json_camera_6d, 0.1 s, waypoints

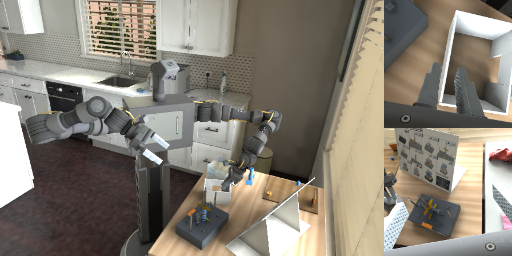R -114 95 1036, 79 60 16, -13 41 -90, 110. L 172 311 1457, -53 74 41, 13 -41 90, 20. Base. Camera 1016, 4 -91 -42
{"right": {"position": [-0.114, 0.095, 1.036], "rotation": [0.603, -0.689, -0.403, -0.131, 0.413, -0.901], "gripper": 0.110}, "left": {"position": [0.172, 0.311, 1.457], "rotation": [-0.836, -0.534, -0.126, 0.127, -0.412, 0.902], "gripper": 0.020}, "base": [0.000, 0.000, 0.000]}

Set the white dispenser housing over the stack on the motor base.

{"right": {"position": [-0.114, 0.095, 1.036], "rotation": [0.598, -0.687, -0.412, -0.139, 0.418, -0.898], "gripper": 0.110}, "left": {"position": [0.172, 0.313, 1.459], "rotation": [-0.836, -0.535, -0.119, 0.135, -0.411, 0.902], "gripper": 0.020}, "base": [0.000, 0.000, -0.001]}
